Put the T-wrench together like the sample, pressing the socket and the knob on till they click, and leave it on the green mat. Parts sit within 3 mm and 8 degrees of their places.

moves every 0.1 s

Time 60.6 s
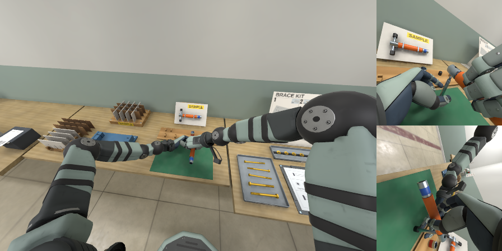C544 R507629344501592540400498507016t514524605i517552605m503553605r490549602e556532286 L507641360591535479478500402012t512478605i513443605m506464562r492466555e416585308

R500504499500499500500t499521493
R501504499
R501504499
R501504499
R501504498
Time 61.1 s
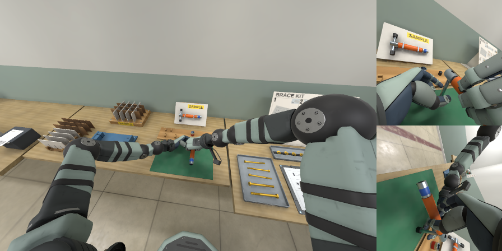C544 R507631344500592540400498507016t513524605i517552605m503553605r490549602e556534287 L507641360591535479478500402012t512478605i513443605m506464562r492466555e416585308

R501503498
hold
hold
R500499499
hold
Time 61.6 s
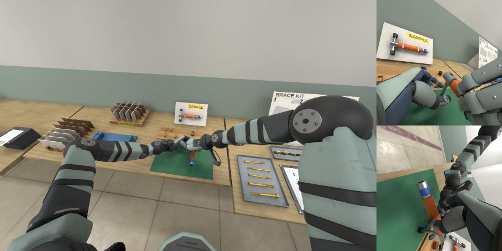C544 R507633344501592540400498507016t513524605i517552605m503553605r490550602e556535288 L507641360591535479478500402012t512478605i513443605m506464562r492466555e416585308

hold
Rt499522492i500488496m500495498r500498499 L498498500e497504498
L495497500e496501498
L490495501e495496498
R501500498 L487491503500500502500e493492497
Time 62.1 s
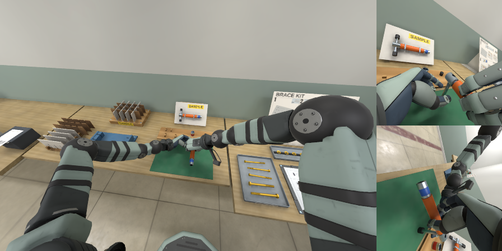C544 R506632344501592540400498507016t513524605i517553605m503553605r490550602e556535288 L504640361591535480478500402012t512478605i513443605m506464562r492466555e414584307

R501503498500501500500 L484487506501500506500
R501506499 L484483508502500510500
R500508499 L484481510502500514500
R500508499500501501500 L485478512502500516500
R501507498 L487480511502501515500
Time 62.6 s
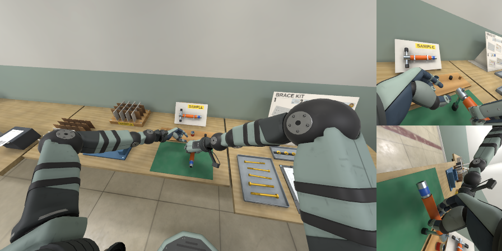C544 R506637344501592540400497508016t513524605i517553605m503553605r490550602e556538290 L495632366583553481479498402012t512478605i513443605m506464562r492466555e410570305

R501505498 L489483508501501513500
R501503499 L492488506501500509500
R500501499 L496492503501500505500
hold
L500498499500500501500
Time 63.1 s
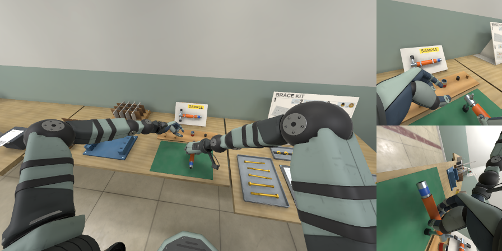C544 R506639344501592540400497508016t513524605i517553605m503553605r490550602e556539291 L491627369574565482479497402012t512478605i513443605m506464562r492466555e411562304

hold
hold
hold
R501499499 L501499499t500502500i500496501m499500503
Lt500512502i501487502m499497516
Lt500523501i503477501m498481535
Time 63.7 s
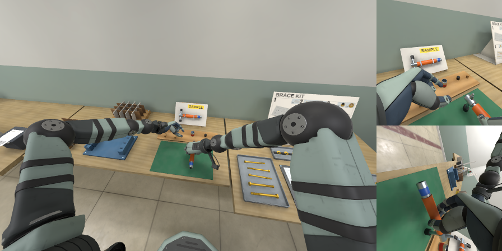C544 R506639344501592540400497508016t513524605i517553605m503553605r490550602e556540291 L491627369574565481479496402014t512479605i513441606m505464564r492466555e411562304

Lt500526499i506474499m498460539
Lt500522497i505483498m501450526
Li505489497m502465509
Li502496499m502481500
hold
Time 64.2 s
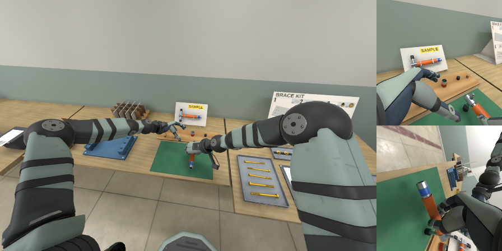C544 R506639344501592540400497508016t513524605i517553605m503553605r490550602e556540291 L491627369574565481479496402081t512510603i520412604m505414606r492466555e411562304

hold
L503499499501500502500
L506499501502501504500t500496501i500501500m500501500
L512498503504503507500i500504501m500504500
L518498505505504511500t500491502i500502501m500503500
